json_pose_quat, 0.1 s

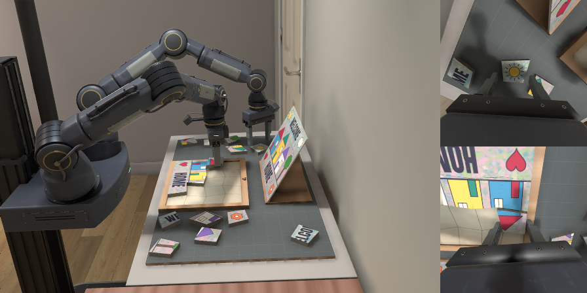R 474 86 46, 0 0 -100, -11 99 0, 54. L 628 226 49, 0 0 -100, -85 -52 0, 68. Base. Camera 535 -1330 697, -3 92 -39, 100 1 -6
{"right": {"position": [0.474, 0.086, 0.046], "rotation": [0.002, 0.054, -0.999, -0.001], "gripper": 0.054}, "left": {"position": [0.628, 0.226, 0.049], "rotation": [0.002, -0.873, 0.488, 0.001], "gripper": 0.068}, "base": [0.000, 0.000, 0.000]}

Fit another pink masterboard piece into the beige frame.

{"right": {"position": [0.473, 0.087, 0.039], "rotation": [0.001, 0.054, -0.999, -0.001], "gripper": 0.052}}
